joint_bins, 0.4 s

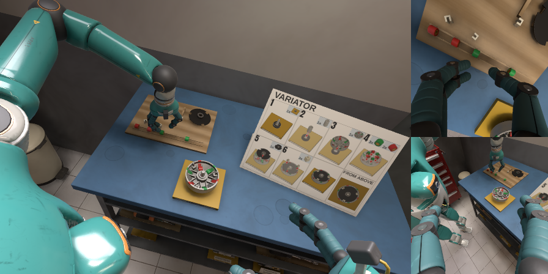R joints 64 52 -16 99 125 -90 50, 403 -97 330, -25 83 -50, 97 25 -5, 126, tips 0 -75 146, 12 74 147, -12 74 147. L joints 78 92 -80 117 -97 76 33, 395 407 83, 6 18 -98, 98 -20 3, 29, tips 0 24 145, 12 -23 146, -12 -22 147. Torso joints 480. Base. Camera 217 -133 687, 37 55 -75, 90 -41 14

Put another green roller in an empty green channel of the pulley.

128 128 128 129 128 128 128 255 128 128 128 128 128 128 128 128 128 122 130 110 124 120 104 129 59 128 128 128 128 128 128 128 128 128 128 128 128 128
